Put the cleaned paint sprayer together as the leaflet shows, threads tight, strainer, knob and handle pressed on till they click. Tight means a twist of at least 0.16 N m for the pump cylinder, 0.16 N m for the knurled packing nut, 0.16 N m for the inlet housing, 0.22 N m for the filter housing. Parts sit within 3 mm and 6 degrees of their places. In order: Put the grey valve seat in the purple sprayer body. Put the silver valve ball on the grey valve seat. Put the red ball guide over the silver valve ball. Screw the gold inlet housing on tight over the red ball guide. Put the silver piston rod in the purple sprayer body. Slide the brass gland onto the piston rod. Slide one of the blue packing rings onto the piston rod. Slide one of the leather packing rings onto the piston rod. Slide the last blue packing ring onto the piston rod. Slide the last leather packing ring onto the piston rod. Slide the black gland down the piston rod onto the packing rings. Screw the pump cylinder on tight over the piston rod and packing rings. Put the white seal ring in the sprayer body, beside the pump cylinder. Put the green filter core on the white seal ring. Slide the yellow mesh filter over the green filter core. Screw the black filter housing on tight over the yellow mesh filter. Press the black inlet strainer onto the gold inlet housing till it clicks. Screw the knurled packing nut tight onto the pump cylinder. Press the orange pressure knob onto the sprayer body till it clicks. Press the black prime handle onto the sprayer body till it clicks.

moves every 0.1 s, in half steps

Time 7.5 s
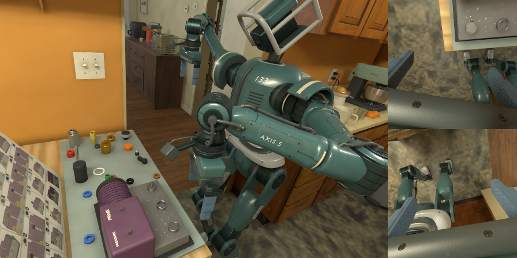C529 R503571488500600500453500589110e515514562 L514597340500600500479500598110e587557330

B513475475
B515472471
B517469467
B518466464
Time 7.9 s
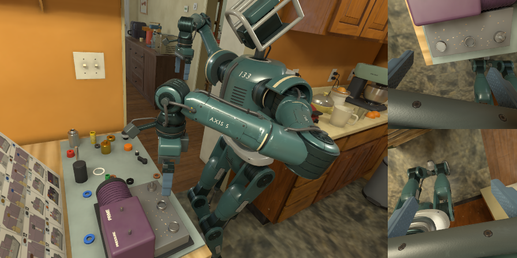C529 R495571502500600500461500592110e513514575 L494597354500600500487500599110e566557338

B519464463
L500498502 B520462461
B521461460
B521460459
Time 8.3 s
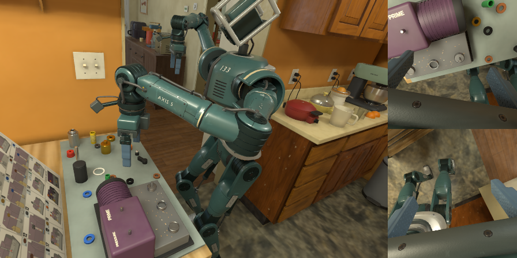C529 R485571523500600500472500596110e511514593 L467597376500600500499500600110e537557351

B520461459
B520461459
B520463461
B519464463
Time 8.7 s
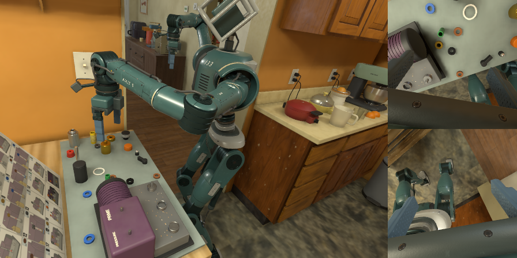C529 R477571548500600500485500599110e513514612 L440596405500600500512500599110e509557369

B517467466
B516470468
L502500500500500500500 B515473472
B513476475
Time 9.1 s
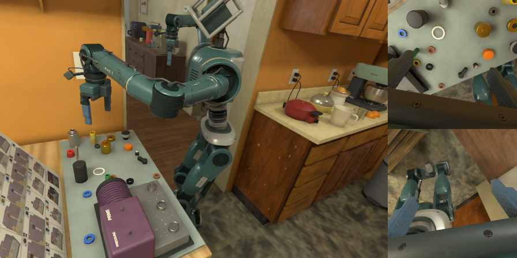C529 R474571566500600500494500600110e515514627 L424597427500600500521500598110e488557386

B511480480
B508485484
B506489489
B504494493
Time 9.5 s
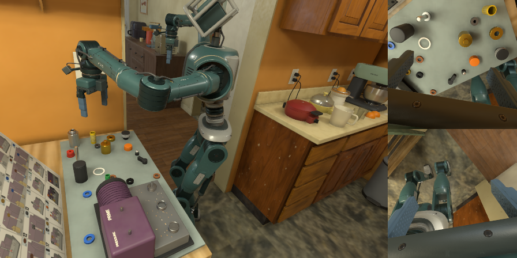C529 R473571575500600500498500600110e517514635 L417597438500600500525500597110e478557395

L500500498
hold
hold
hold
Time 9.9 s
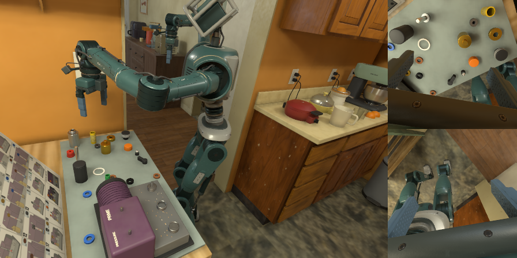C529 R473571575500600500498500600110e517514636 L417597438500600500525500597110e477557396

hold
hold
hold
L498514504500500500460
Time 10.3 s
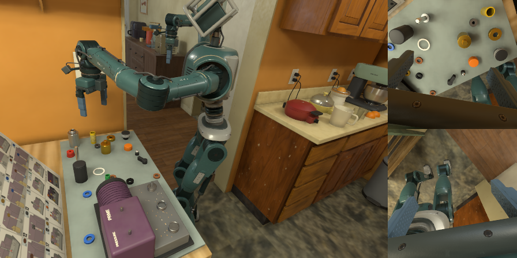C529 R473571575500600500498500600110e517514636 L416597438500600500525500597110e477557396

L493532513500500500460
L488560523500500500460
L485580530500500502460
L483596534500500502460
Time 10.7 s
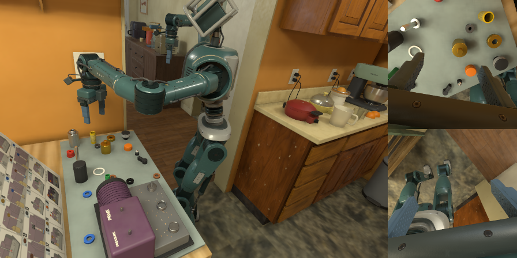C529 R473571575500600500498500600110e517514636 L414610444499600500526500597077e474562398

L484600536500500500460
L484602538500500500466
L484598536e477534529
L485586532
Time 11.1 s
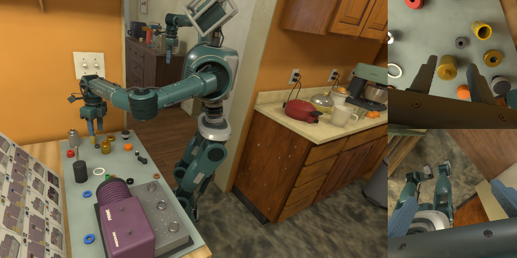C529 R473571575500600500498500600110e517514636 L410632451500600500526500597041e469570403

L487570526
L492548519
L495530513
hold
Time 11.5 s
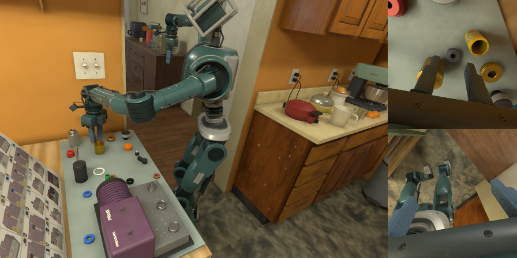C529 R473571575500600500498500600110e517514636 L409641455500600500526500597038e467575407

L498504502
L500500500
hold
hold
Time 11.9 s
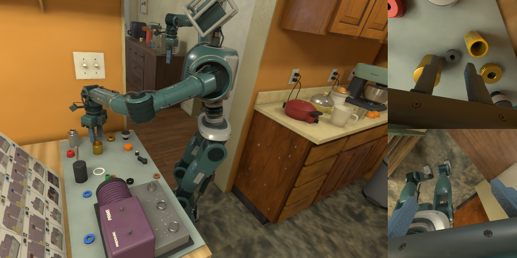C529 R473571575500600500498500600110e517514636 L408641455499600500526500597038e467575408

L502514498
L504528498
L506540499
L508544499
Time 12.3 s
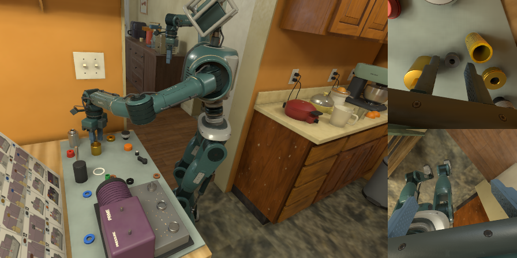C529 R473571575500600500498500600110e517514636 L409646455499600500526500597038e467577408

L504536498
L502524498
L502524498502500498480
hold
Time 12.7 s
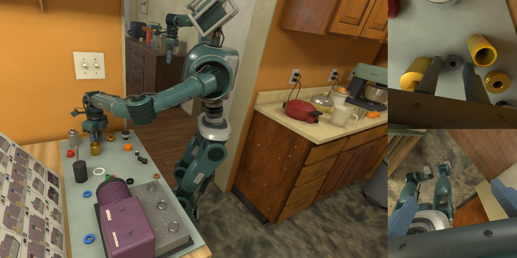C529 R473571575500600500498500600110e517514636 L408647455498600499525501597029e467578409

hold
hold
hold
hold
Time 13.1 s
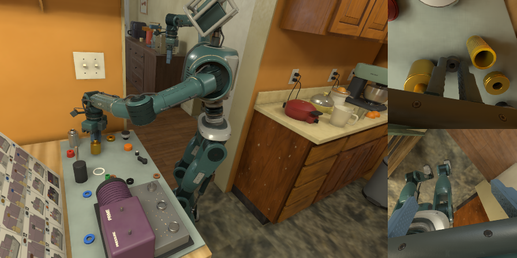C529 R473571575500600500498500600110e517514636 L408648455499600499526501597018e466578409

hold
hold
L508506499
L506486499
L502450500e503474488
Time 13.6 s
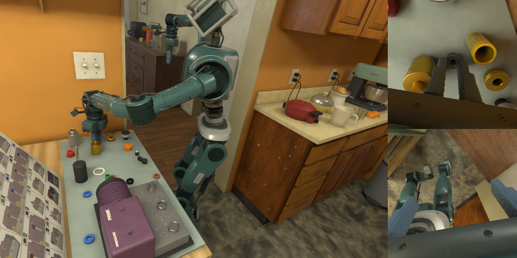C529 R473571575500600500498500600110e517514636 L409647455500600500526500597018e467578409

L498422500502498500521e499462488
L500450502
L502500502500500500500
L502526500500502500500
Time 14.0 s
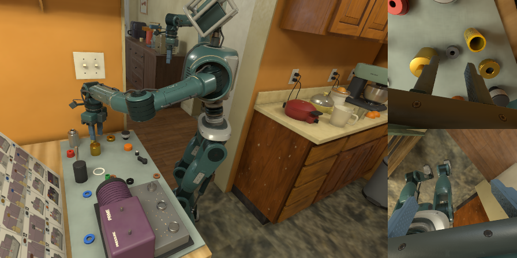C529 R473571575500600500498500600110e517514636 L409638455500600500525500597039e467573407

L500526500
L500516500
hold
hold
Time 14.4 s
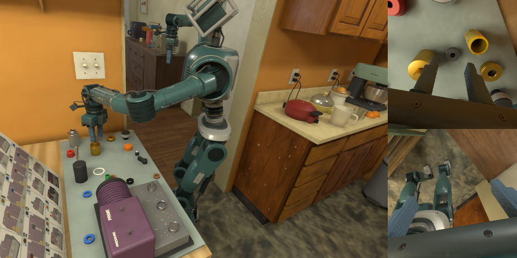C529 R473571575500600500498500600110e517514636 L409640455499600500526500597039e467574407

L500524500
L500538500
L502554498
L500552498
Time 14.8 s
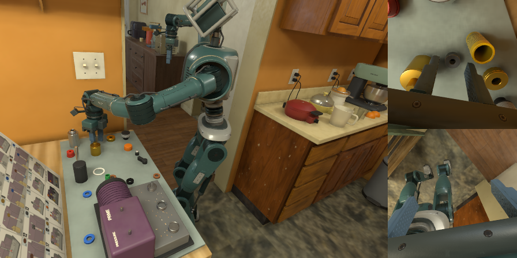C529 R473571575500600500498500600110e517514636 L409646455500600500526500597039e467577408

L500528500
L502524500502500500479
L502524500
hold
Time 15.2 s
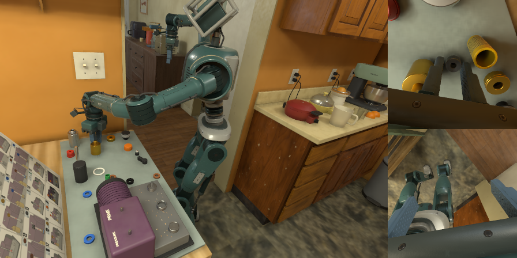C529 R473571575500600500498500600110e517514636 L408648455498600499526501597022e466578409

hold
hold
hold
hold
hold
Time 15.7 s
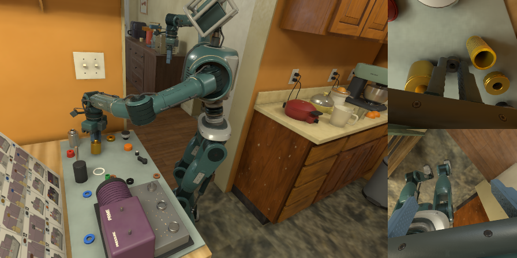C529 R473571575500600500498500600110e517514636 L408648455499600500526501597018e466578409

L508506499
L508486499
L502452500
L496424500502500500521
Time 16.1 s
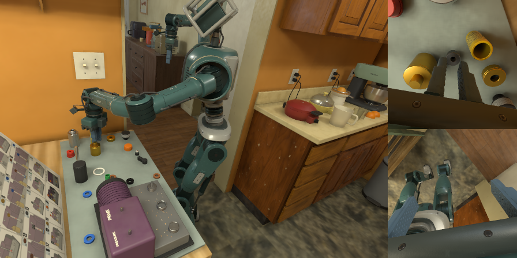C529 R473571575500600500498500600110e517514636 L408641455500600500526500597018e467576408

L500450500
L504498500e500492498
L504524500
L500524500
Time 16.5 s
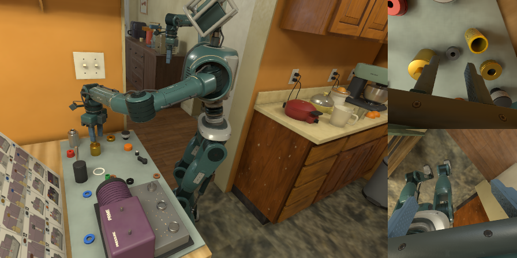C529 R473571575500600500498500600110e517514636 L409640455500600501526499597039e467574407

L500516502
hold
hold
hold
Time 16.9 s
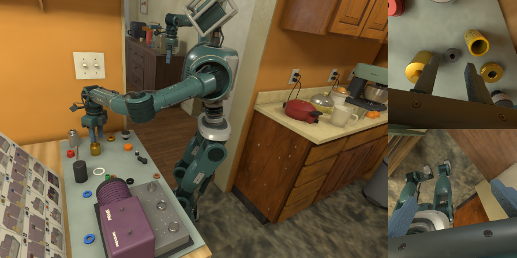C529 R473571575500600500498500600110e517514636 L409641455500600501526499597039e467575408

L500514498
L498526498
L500538500
L500538500
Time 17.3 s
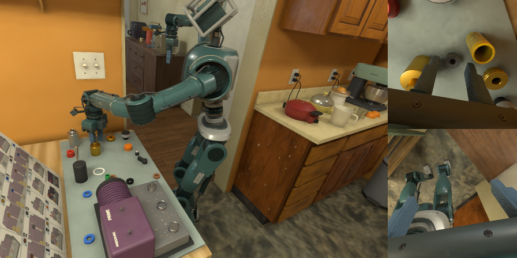C529 R473571575500600500498500600110e517514636 L409647455500600501526499596039e467577408

L500530500
L500524500500498500479
hold
L502524500
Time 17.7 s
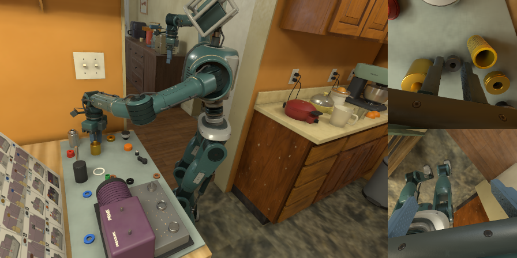C529 R473571575500600500498500600110e517514636 L408648455499600499525501597023e466578409

hold
hold
hold
hold
hold
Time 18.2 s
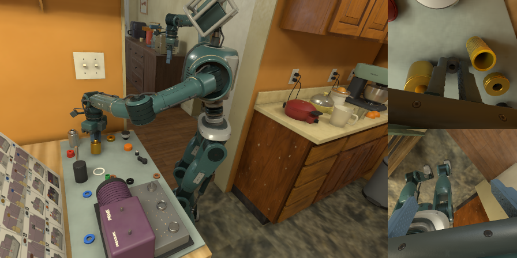C529 R473571575500600500498500600110e517514636 L408648455499600499526501597018e466578410

L508512497
L506506497
L504500500
L502496502
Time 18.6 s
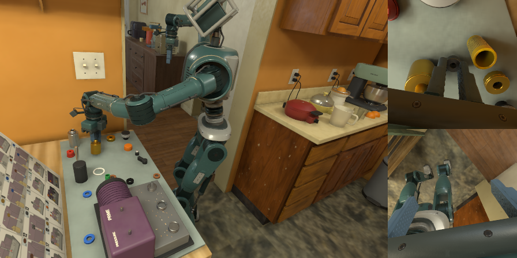C529 R473571575500600500498500600110e517514636 L408647455500600499526501597018e466578409

L500492502502500500500
L498484500
L498476500
L498470500
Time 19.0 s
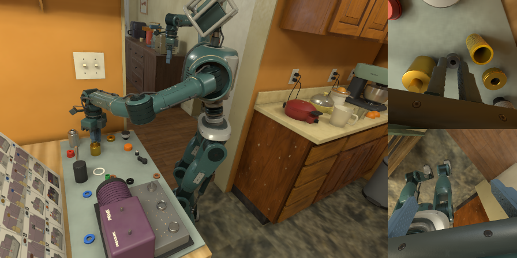C529 R473571575500600500498500600110e517514636 L408645455500600500526500597018e466577409

L500460500
L500450500
L500456500
L500472500e500482496
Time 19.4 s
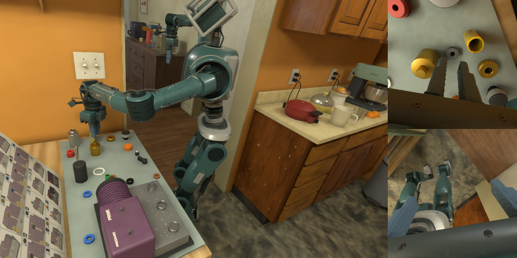C529 R473571575500600500498500600110e517514636 L408635455500600500526500597018e466573407

L500486500
L500496500
hold
hold
L500496500500504500500
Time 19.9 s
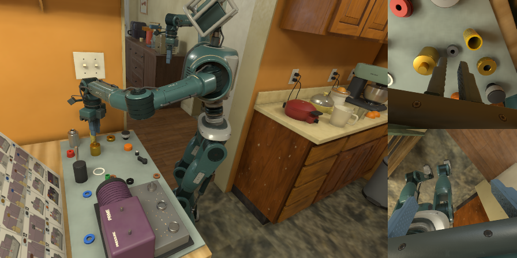C529 R473571575500600500498500600110e517514636 L408634455500600500526500597018e466572407

L502490500500510500521
L502490500500528500500
L502496500500546500500
L500500500500556500500
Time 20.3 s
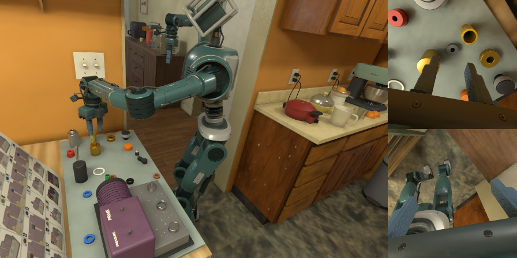C529 R473571575500600500498500600110e517514636 L408632455500600500549500587039e466571407

L500504500500556500500
L502514500500542500500
L504524500500526500500
L502524500500512500500
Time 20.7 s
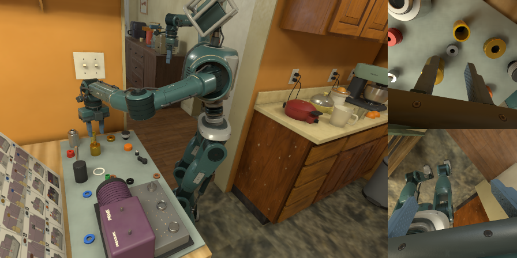C529 R473571575500600500498500600110e517514636 L409635455500600500570500572039e467572407

L500518500
L500510500
L500504500
hold
hold
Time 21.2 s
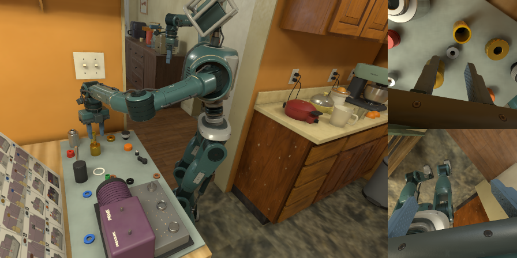C529 R473571575500600500498500600110e517514636 L409637455500600500571500571039e467573407

L500510500
L500524500
L500540502
L500548502e495510509
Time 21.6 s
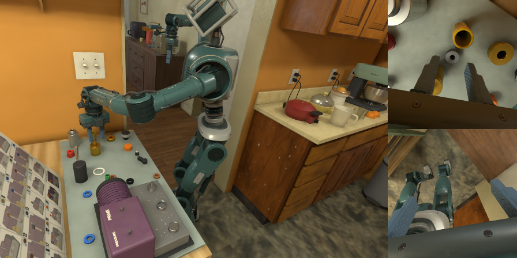C529 R473571575500600500498500600110e517514636 L409642455500600501571500571039e467575408

L500546500e499512506
L500534498
L500524500
L500516500
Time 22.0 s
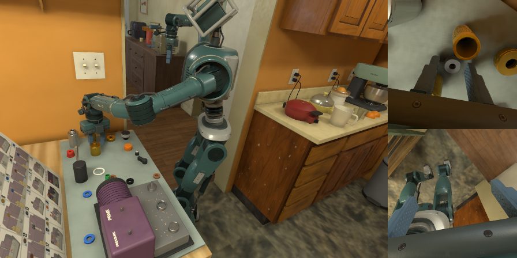C529 R473571575500600500498500600110e517514636 L409649455500600501571500571039e466578409

hold
hold
L500500500500500500479
hold
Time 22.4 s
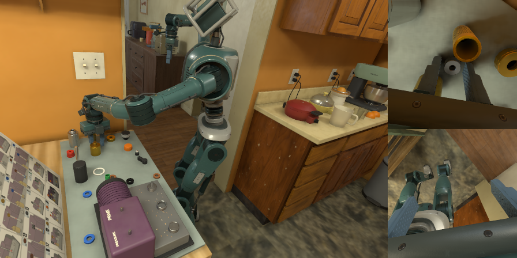C529 R473571575500600500498500600110e517514636 L409650455500600501571500571029e466578409

hold
hold
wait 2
L500486500
L500466500
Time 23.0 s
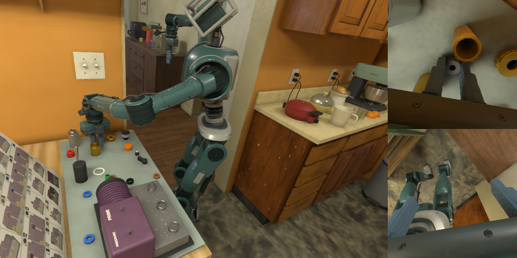C529 R473571575500600500498500600110e517514636 L409650455500600501571500571021e466578409

L500436500
L504418496
L520422476500490500500
L540440456500480498500
